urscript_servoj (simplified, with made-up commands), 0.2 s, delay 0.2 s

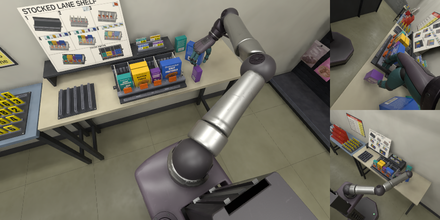R joints 69 74 67 46 -27 99 -109, 493 -358 106, 0 1 -100, 11 99 1, 45, tips 15 17 125, 23 76 125, 6 76 126, -10 40 66, -22 39 59. Torso joints 704. Base. Camera 2 119 694, 45 -24 -86, -47 -88 0
servoj([1.1966, 1.2854, 1.1733, 0.7986, -0.4789, 1.7299, -1.9040])
rq_move(136)
set_thumb([0.015, 0.017, 0.125])
set_index([0.023, 0.076, 0.125])
set_middle([0.006, 0.076, 0.126])
set_ring([-0.010, 0.040, 0.066])
set_little([-0.022, 0.039, 0.059])
set_torso([0.704])
set_base([0.000, 0.000, 0.0000])

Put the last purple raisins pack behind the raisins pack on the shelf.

servoj([1.1946, 1.3172, 1.1521, 0.8034, -0.4949, 1.7020, -1.9398])
set_thumb([0.015, 0.016, 0.125])
set_ring([-0.010, 0.041, 0.065])
set_little([-0.022, 0.040, 0.059])
set_base([0.000, 0.000, 0.0001])
